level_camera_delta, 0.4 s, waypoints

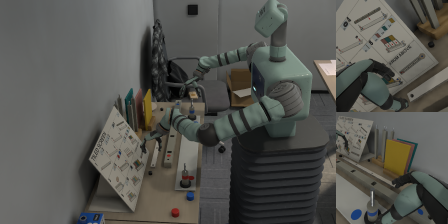R 84 1015 1962, 5 81 -59, -100 0 -8, 81, tips 12 -10 103, 18 89 104, 3 89 105. L -117 1052 1510, 0 100 0, 100 0 5, 54, tips 13 -7 104, 18 -73 106, 3 -72 105. Base. Camera 1146, -2 49 87, 100 4 0

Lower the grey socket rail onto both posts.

R497500499500500500500t500500500i500500500m500500500 L497502499500500500499t500500500i500500500m500500500 B481494477
